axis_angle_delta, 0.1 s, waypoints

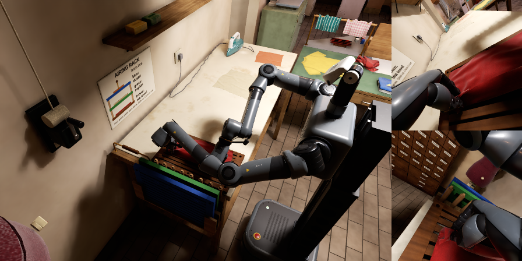R 430 211 905, 0 -1 -100, 18 98 -1, 0, tips 16 35 123, 24 48 124, 6 49 125, -13 48 121. L 696 218 902, 0 0 -100, -32 95 0, 0, tips 17 -41 124, 24 -55 126, 6 -52 127, -13 -47 121. Base. Camera 169 935 1885, 35 -64 -69, -88 -48 0

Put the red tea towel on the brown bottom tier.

right position: 0.0 1.2 -0.8; rotation: 0.29 -0.44 -0.85 0.8; gripper: 0.0; thumb: 0.4 2.9 -1.2; index: -0.1 -1.7 -0.8; middle: 0.0 -0.8 -0.5; ring: 0.0 0.0 0.0
left position: 0.0 1.2 -0.7; rotation: 0.90 -0.44 0.03 0.1; thumb: 0.4 -3.2 -1.6; index: -0.1 2.0 -0.9; middle: 0.0 1.3 -0.7; ring: 0.0 0.0 0.0
